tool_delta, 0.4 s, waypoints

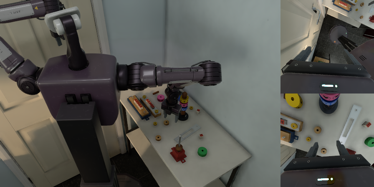R 128 1114 948, 0 100 0, 84 0 -54, 62. L -408 642 1033, 0 100 0, 70 0 -71, 110. Base. Camera 1227, -4 69 73, 100 5 0

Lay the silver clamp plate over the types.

R518590531500500534500 L500500500 B500500500
